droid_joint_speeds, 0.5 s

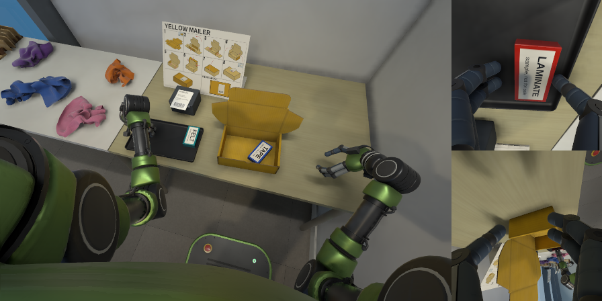R joints 24 -2 122 30 -78 -167, 499 -258 137, 18 54 -82, -95 32 0, 55, tips 0 -37 146, 12 35 147, -12 35 147. L joints 27 14 90 -32 -79 -116, 528 506 30, 14 0 -99, 1 100 0, 67, tips 0 43 145, 12 -41 147, -12 -41 147. Torso joints 558. Base. Camera 97 16 806, 47 12 -87, 24 -97 0

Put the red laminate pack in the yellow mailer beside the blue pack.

[0.00, 0.00, 0.00, 0.00, 0.00, 0.00, 0.57, 0.000, 0.000, 0.000, 0.000, 0.000, 0.000, 0.000, 0.000, 0.000, 0.00, 0.00, 0.00, 0.00, 0.01, 0.00, 0.60, 0.000, -0.019, 0.000, 0.000, 0.020, 0.000, 0.000, 0.020, 0.000, 0.000, 0.000, 0.000, 0.000]
